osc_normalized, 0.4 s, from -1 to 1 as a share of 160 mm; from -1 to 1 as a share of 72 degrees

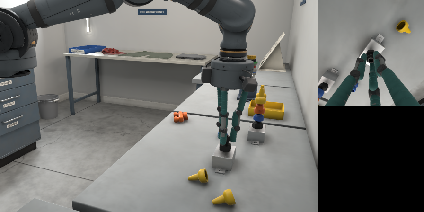R 395 -561 75, 0 0 -100, -98 22 0, 21. Camera -302 -646 369, 89 35 -30, 37 -93 1

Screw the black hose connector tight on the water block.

[0.000, 0.000, 0.000, 0.001, 0.000, -0.285, 0.81]
